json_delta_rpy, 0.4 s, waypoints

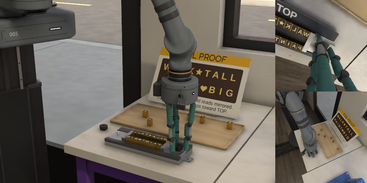R 527 289 42, 0 0 -100, -8 100 0, 31. Camera 1333 -431 587, -77 55 -34, 58 81 -1

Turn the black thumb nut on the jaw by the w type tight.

{"arm": {"position": {"x": 0.6, "y": 0.1, "z": -0.3}, "rotation": {"roll": 0.0, "pitch": 0.0, "yaw": -33.0}, "grip": 0.15}}
